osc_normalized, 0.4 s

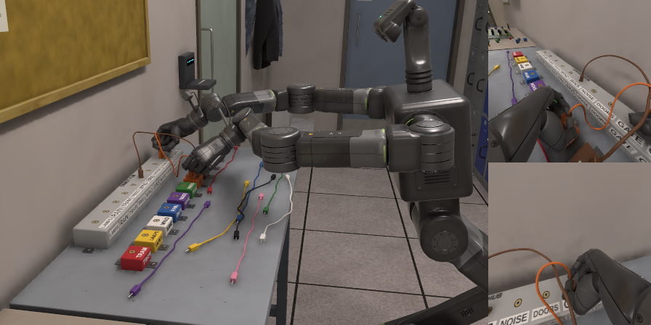R 795 -130 889, 35 57 -74, 86 -51 0, 0, tips 18 37 105, 19 53 107, 6 45 63, -10 42 56, -22 42 51. L 677 -44 870, 63 -23 -74, -35 -94 0, 0, tips 18 -36 105, 20 -53 107, 7 -45 63, -10 -41 57, -22 -42 51. Base. Camera 296 1335 1376, 14 -94 -32, -99 -15 1

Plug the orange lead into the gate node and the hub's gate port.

[-0.002, 0.001, 0.003, 0.000, 0.000, 0.000, 1.00, 0.000, 0.000, 0.000, 0.002, -0.008, 0.003, 0.000, 0.000, 0.000, -0.001, 0.007, -0.007, 0.000, 0.000, 0.000, -0.004, 0.000, 0.004, 0.000, 0.000, 0.000, 1.00, 0.001, -0.010, 0.002, 0.000, 0.006, -0.002, 0.000, 0.000, 0.000, 0.005, -0.008, -0.003, 0.000, 0.000, 0.000, 0.000, 0.000, 0.000]
